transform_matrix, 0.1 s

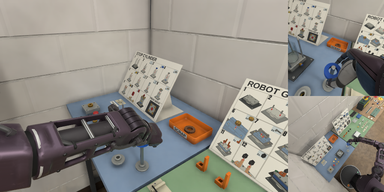R 488 -328 968, -2 47 -88, 100 3 0, 30, tips 12 9 104, 12 65 105, 6 38 53, -8 35 47, -19 36 43. Base. Camera 275 -691 1328, 46 77 -44, 86 -52 -1
matrix: -0.026 1.000 -0.016 0.488 0.882 0.031 0.470 -0.328 0.470 -0.002 -0.883 0.968; gripper: 0.030; thumb: 0.012 0.009 0.104; index: 0.012 0.065 0.105; middle: 0.006 0.038 0.053; ring: -0.008 0.035 0.047; little: -0.019 0.036 0.043
base: 0.000 0.000 0.000

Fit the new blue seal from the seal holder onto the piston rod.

matrix: -0.025 1.000 -0.015 0.489 0.883 0.029 0.468 -0.328 0.468 -0.001 -0.884 0.924; gripper: 0.015; thumb: 0.013 0.023 0.103; index: 0.014 0.052 0.103; little: -0.018 0.036 0.042
